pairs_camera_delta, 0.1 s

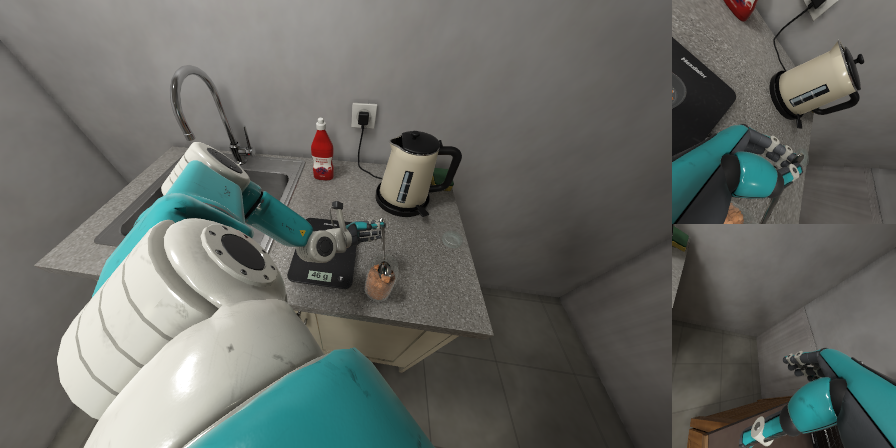R 398 117 64, 0 65 76, 84 -41 35, 63, tips 10 -8 81, 14 69 82, 3 70 83, -8 70 80, -19 69 68. L 100 1 498, 99 -15 0, 2 13 -99, 0, tips 10 -26 81, 14 -35 83, 3 -33 83, -8 -30 80, -17 -30 72. Head 54 49. Camera 543, 0 -65 -76

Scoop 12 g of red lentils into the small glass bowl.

L: position x=+1 y=-4 z=+7 rotation rx=-5.6 ry=+0.0 rz=+0.0 thumb thumb_x=+1 thumb_y=-12 thumb_z=-5 index index_x=-1 index_y=+6 index_z=-2 middle middle_x=-1 middle_y=+4 middle_z=-2 ring ring_x=+0 ring_y=+2 ring_z=-1 little little_x=+0 little_y=+0 little_z=+0 | head pan=-0.1 tilt=+0.0
